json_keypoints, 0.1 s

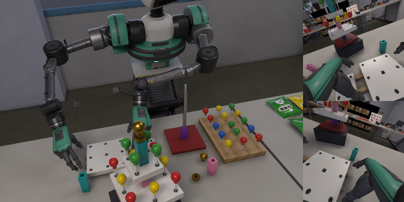R 528 -449 52, 3 34 -94, 100 -8 0, 96, tips 15 -10 124, 24 101 126, 6 104 126, -10 40 66, -21 39 60. L 526 -232 87, 2 -33 -94, -100 -8 0, 96, tips 15 9 124, 23 -103 125, 6 -103 125, -10 -40 66, -22 -39 59. Base. Camera 1255 -273 754, -82 15 -56, 21 98 -6
{"right": {"points": [524.7, -490.3, 164.8, 470.1, -444.9, 52.0, 585.7, -453.7, 52.1], "thumb": [15.0, -9.7, 123.8], "index": [23.8, 101.4, 125.8], "middle": [6.1, 103.6, 125.5], "ring": [-10.0, 40.4, 65.7], "little": [-21.2, 38.7, 59.6]}, "left": {"points": [523.0, -191.3, 200.0, 468.0, -236.2, 87.2, 583.7, -226.9, 86.8], "thumb": [15.2, 9.3, 123.9], "index": [23.2, -102.7, 125.0], "middle": [5.9, -103.0, 125.3], "ring": [-10.1, -39.9, 65.8], "little": [-21.6, -38.8, 59.4]}, "base": [0.0, 0.0, 0.000]}

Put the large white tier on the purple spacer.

{"right": {"points": [524.8, -490.0, 165.4, 470.4, -444.7, 52.6, 585.6, -453.4, 52.7], "thumb": [15.3, -9.4, 123.8], "index": [24.0, 103.5, 125.6], "middle": [6.1, 103.8, 125.5], "ring": [-10.0, 41.2, 65.7], "little": [-20.9, 38.8, 59.6]}, "left": {"points": [524.1, -196.5, 170.0, 469.5, -241.8, 57.2, 585.1, -232.2, 57.1], "thumb": [15.2, 9.7, 124.1], "index": [23.2, -102.8, 124.9], "ring": [-10.1, -40.3, 65.7], "little": [-20.6, -39.2, 59.4]}}
